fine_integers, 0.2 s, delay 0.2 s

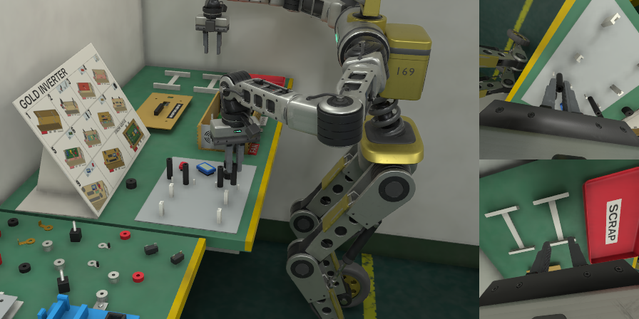R 518 -382 136, 0 0 -100, -100 5 1, 33. L 343 327 70, 0 0 -100, 93 37 0, 13. Base. Camera 209 1457 710, 9 -87 -48, -99 -12 3
51763,-38172,13565,21674,-22739,-107,3332,34339,32654,7019,-17628,-25993,-1,1292,0,0,0

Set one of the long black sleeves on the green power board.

51767,-38169,13563,21675,-22739,-107,3332,35135,28929,11209,-14539,-27869,-36,0,14,0,0
